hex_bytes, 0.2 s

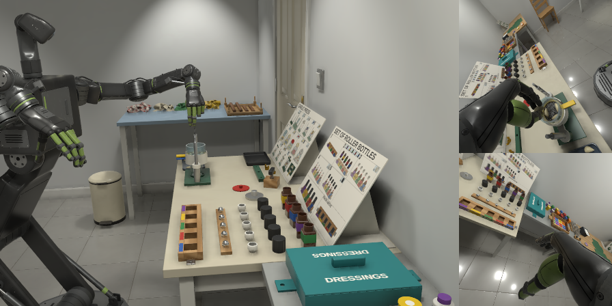R -429 285 979, -1 100 0, 98 1 -18, 96, tips 15 -12 123, 21 106 124, 4 106 125, -13 107 122, -28 104 102. L -170 355 1714, -1 100 0, -16 0 99, 6, tips 16 -36 124, 23 -57 125, 6 -58 126, -10 -42 56, -22 -41 51. Base. Camera 597, -1 28 96, 100 3 0

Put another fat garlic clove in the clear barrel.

7FB8078048008008000008008008008008008008008008008008008008008008007C664096B7EE8027DCFFF800800800800800800800800800800800800800800800800800800
